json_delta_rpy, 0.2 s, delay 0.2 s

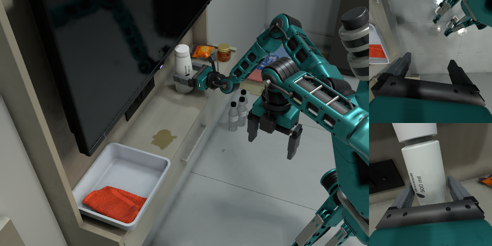R 318 -767 881, 58 -81 -8, -81 -58 0, 84. L 341 -64 1157, 0 0 -100, -54 84 0, 94. Camera 766 567 1946, -23 -69 -69, -93 36 -5

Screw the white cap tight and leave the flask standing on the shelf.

{"right": {"position": {"x": 0.2, "y": -0.1, "z": -0.6}, "rotation": {"roll": 0.1, "pitch": -0.2, "yaw": 0.2}, "grip": 0.92}}
